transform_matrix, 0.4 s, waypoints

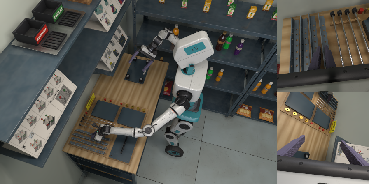R 465 5 356, 48 50 -72, 79 12 61, 128. L 668 551 31, 57 0 -82, -1 -100 0, 14. Base. Camera 97 1101 1727, 17 -52 -83, -95 -30 -1
right matrix: -0.388 0.787 0.480 0.465 0.858 0.118 0.500 0.005 0.336 0.605 -0.721 0.356; gripper: 0.128
left matrix: 0.820 -0.010 0.572 0.668 -0.010 -1.000 -0.002 0.551 0.572 -0.004 -0.820 0.031; gripper: 0.014
base: 0.000 0.000 0.000

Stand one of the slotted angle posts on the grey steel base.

right matrix: -0.387 0.787 0.480 0.465 0.858 0.118 0.499 0.005 0.337 0.605 -0.722 0.356
left matrix: 0.820 -0.009 0.573 0.669 -0.010 -1.000 -0.002 0.551 0.573 -0.004 -0.820 0.031; gripper: 0.000
